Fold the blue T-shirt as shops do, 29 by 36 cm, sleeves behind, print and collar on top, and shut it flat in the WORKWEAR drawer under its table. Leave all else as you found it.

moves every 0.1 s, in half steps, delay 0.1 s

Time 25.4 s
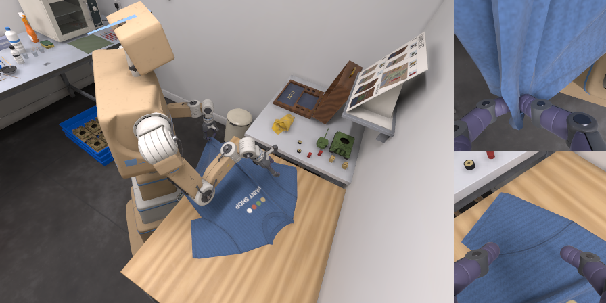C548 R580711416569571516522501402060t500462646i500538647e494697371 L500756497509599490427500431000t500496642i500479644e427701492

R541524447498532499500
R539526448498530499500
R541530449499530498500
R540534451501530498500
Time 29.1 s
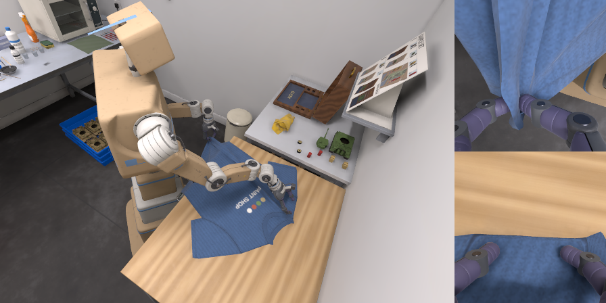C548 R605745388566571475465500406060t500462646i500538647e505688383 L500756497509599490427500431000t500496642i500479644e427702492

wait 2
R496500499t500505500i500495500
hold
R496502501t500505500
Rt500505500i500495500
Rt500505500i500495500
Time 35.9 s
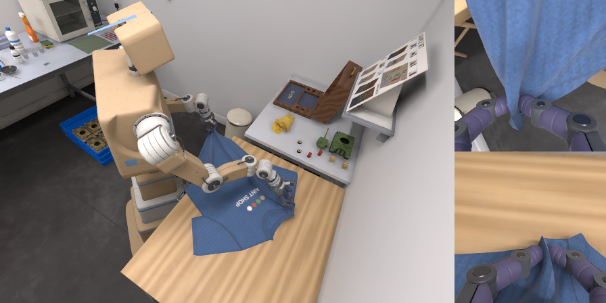C548 R603736390570567476461508408002t500505644i500523645e502691383 L502741503528596509426527438000t500496642i500479644e420703502

R493460504511504491500 L507454519517504482500
R495456505513502489500e489508489 L507452519518504480500
R494454507514502487500e491508489 L507452519516502479500
R494450507514502487500e491506494 L507450519516502479500
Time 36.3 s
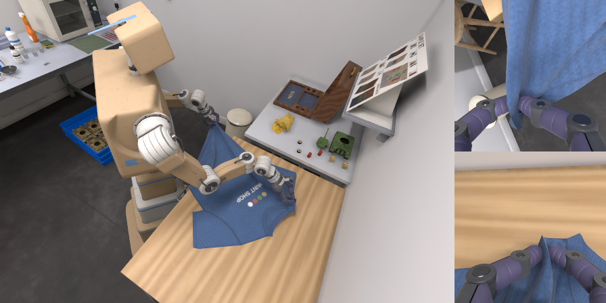C548 R603728391574564480460518410002t500504644i500522645e499693382 L504731508540589520429544445000t500496642i500479644e419701513

R494450507512504487500e492504498 L507450519516502479500
R494446507511502489500 L507450519516502479500
R494444509511502489500 L509448521515502481500
R494444507511502489500 L509450521515502483500
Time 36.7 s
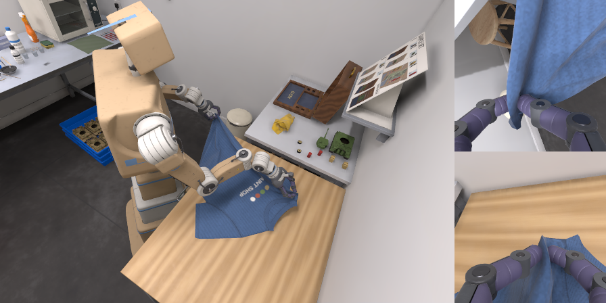C548 R602717393579560484460530413001t500504644i500522645e497694381 L506720512553579530437560452000t500495642i500479644e421696528

R494446507511502491500 L509450519515502483500
R496454505510502492500 L508456517512502485500i500541477
R496460505508502492500 L507464512509502488500
R497472503 L504476507506502493500
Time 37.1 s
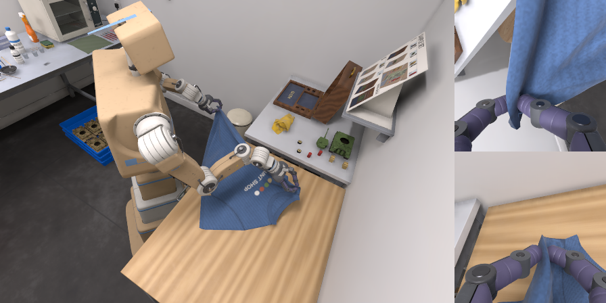C548 R601707395582556488461539417001t500504644i500522645e497694381 L509711516562570537443572459000t500495642i500479644e425689538

R497480503503500497500 L501482504505500495500
R498488501 L499490502
hold
L498498499
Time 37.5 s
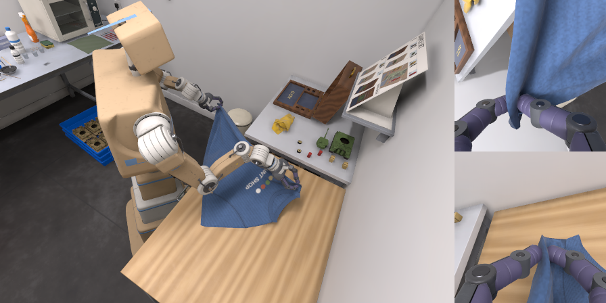C548 R601704395583554489462542418001t500504644i500522645e497694382 L509708517564567539445574462000t500495642i500479644e426686541

hold
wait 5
R496484499503500497500 L499486502503500497500
R496468501506500493500e505498495 L502470507504500493500
R493452502509500490500e507498496 L505454512507502489500
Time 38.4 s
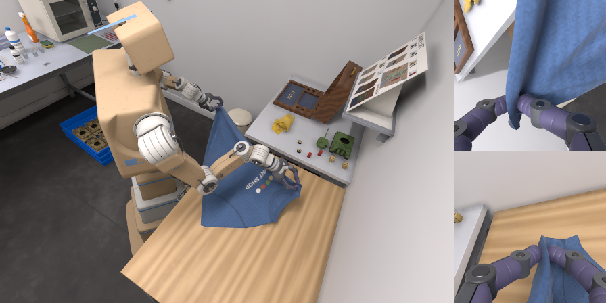C548 R601703395584553489462543418001t500504644i500522645e497694382 L509707518564566539446575462000t500495642i500479644e427686541

R493436504512500487500e508496500 L508442517510502486500
R492430506514500487500e507494504 L510434517510500486500
R492428506514500485500e511492505 L512432518511500484500
R495430505514500485500 L512434518511500484500
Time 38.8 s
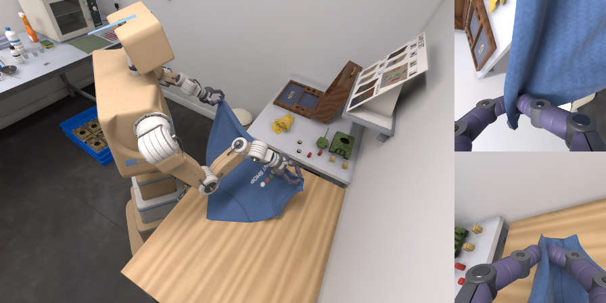C548 R600692396588547493466552422001t500504644i500522645e499693381 L511696521570558542452581467000t500495642i500479645e428683544

R495432505512500487500 L512434518512502487500
R495428505512498487500 L512432518512502487500t500476483
R494428507512498487500 L510432515511502484500
R496430505514500487500 L510430515511500484500
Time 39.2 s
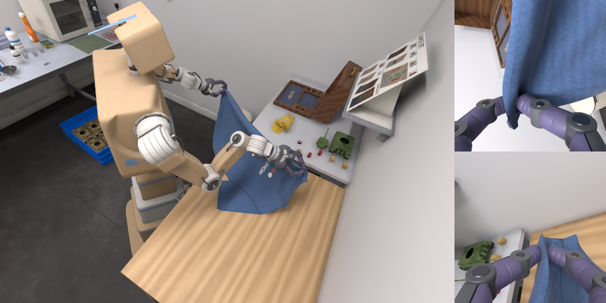C548 R599677398592539498472562427001t500504644i500522645e501691383 L514683525575548545460588474000t500495642i500479645e431679547

R496432505514500487500e520482510 L512432518510500486500t500476482i500542476
R499428504512500487500e523480508 L512432518509500488500
R499430502510498486500e523476508 L512432516508502488500
R499428504509498488500e525476513 L512432516507502489500
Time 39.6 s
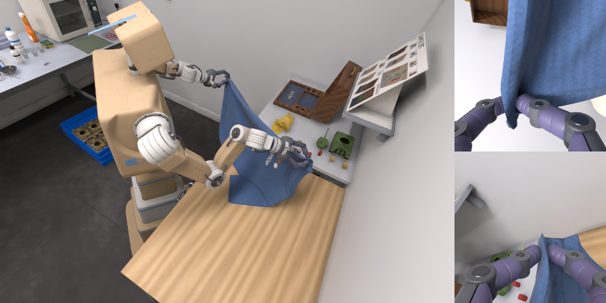C548 R599663399595531502478571433001t500504644i500522645e505688386 L517669529580537548469593481000t500494642i500478645e434675549

R497430503509498488500e520474526 L512432516506502491500
R499432504509498490500e514472539 L512432516505502491500
R499430504509496490500e517470536 L513432514505504491500
R499432504507496489500e513468537 L513432514505502491500
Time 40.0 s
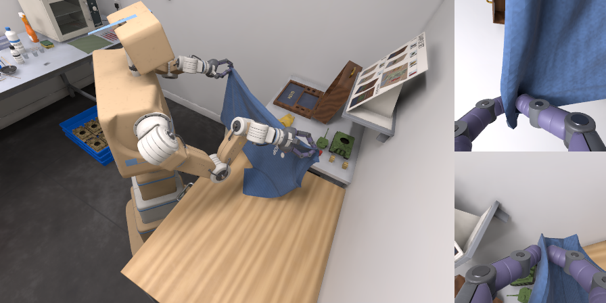C548 R600649400597523505485577438001t500504644i500522645e509683391 L520655532583530548475596485000t500494642i500478645e437674549

R499432504507498489500e513466537 L515432512505502491500
R499430504507498489500 L515430514505502491500
R499430504509498490500 L515432514504504493500
R499432502509498490500 L515432512504502493500
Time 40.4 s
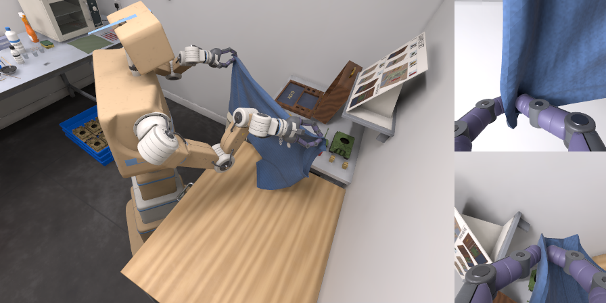C548 R600635402598516509492581442001t500504644i500522645e513675398 L524641536585524547480597488000t500494642i500478645e442673546

R499432502507498489500 L515432512506502493500
R499430504507498489500 L515430512506502491500
R499432504507498489500 L513432512505502491500
R497442503506498491500 L512442509504502493500
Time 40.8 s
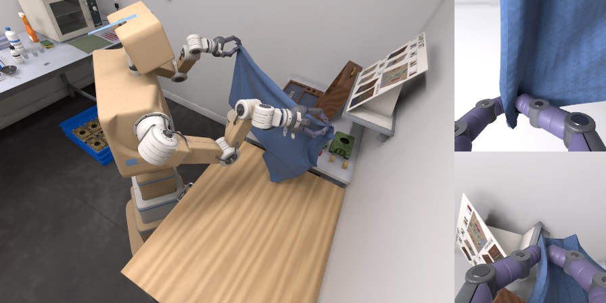C548 R601621403599508511499585447001t500504644i500522645e517668401 L528628539587518546484598492000t500494642i500478645e450671541

R498454501506498493500 L509454506504502495500
R496464501 L505466505
R496476501501498496500 L501478502501500496500
L499486502
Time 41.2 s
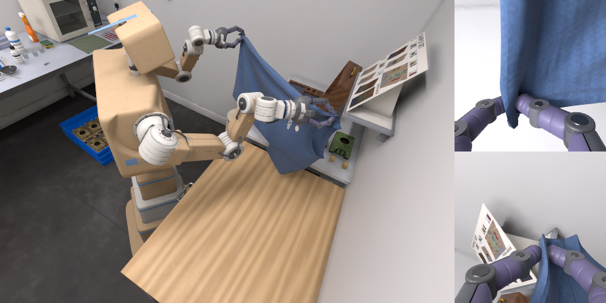C548 R602612404599503512503587451001t500504644i500522645e519662402 L530618541588515545487599494000t500494642i500478645e455668538

Li500543475
R495496496
hold
hold
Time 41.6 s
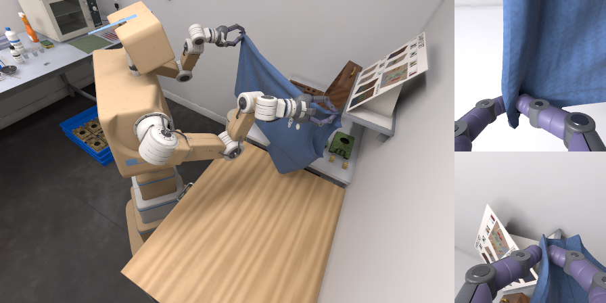C548 R602611404599502513505587451001t500504644i500522645e519662402 L530617541588514545488599494000t500494642i500478645e456668538

hold
R493496496
hold
hold
